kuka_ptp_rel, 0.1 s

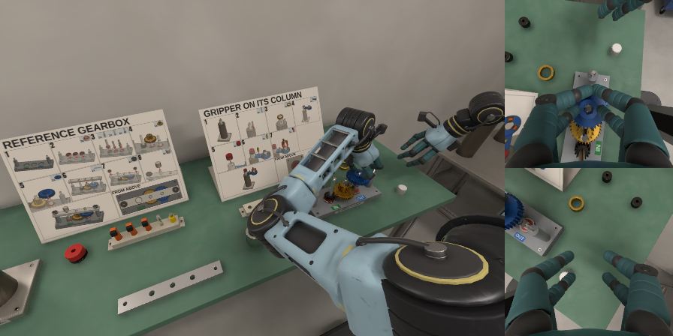R joints 52 90 -65 129 -103 52 -81, 438 -279 110, 41 27 -87, 55 -84 0, 39, tips 19 -28 131, 19 28 131, -19 28 131, -19 -28 131. L joints 53 13 -60 98 -119 81 -103, 441 -101 112, 7 -50 -86, -99 -13 0, 0, tips 19 10 126, 19 -2 124, -19 -20 130, -19 19 130. Torso joints 655. Base. Camera 71 406 588, 70 -27 -66, -38 -93 -3

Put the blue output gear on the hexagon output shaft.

R: GRIP(39.5)
L: PTP_REL {A1 -0.18, A2 0.10, A3 -0.17, A4 0.19, A5 -0.15, A6 -0.16, A7 0.12}
